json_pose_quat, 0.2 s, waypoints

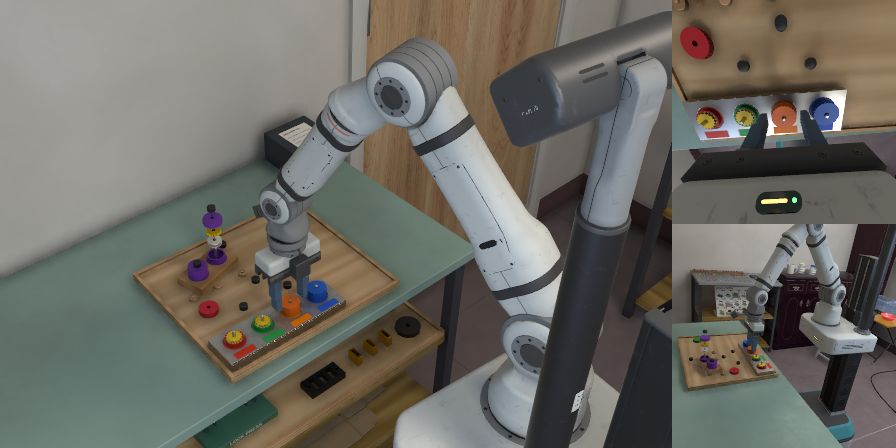R 517 154 62, 0 0 -100, 8 -100 0, 46. Base. Camera -476 750 1161, 64 -45 -63, -57 -82 0
{"arm": {"position": [0.517, 0.154, 0.062], "rotation": [0.001, -0.999, -0.041, -0.001], "gripper": 0.046}, "base": [0.000, 0.000, 0.000]}

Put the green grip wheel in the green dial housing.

{"arm": {"position": [0.535, 0.141, 0.082], "rotation": [0.001, -0.999, -0.041, -0.002]}}
